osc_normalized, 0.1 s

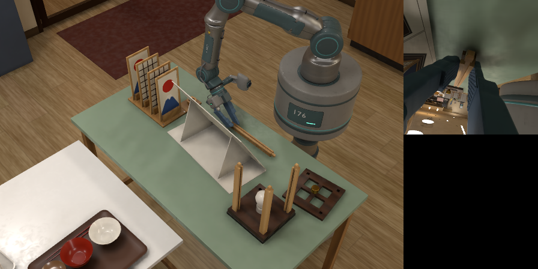R 246 -275 25, 26 66 -71, -93 37 0, 19. Base. Camera 1639 243 1467, -63 -31 -71, -43 90 -1

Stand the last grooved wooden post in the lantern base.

[0.008, 0.001, 0.068, 0.004, -0.005, -0.007, 0.79, 0.000, 0.000, 0.000]
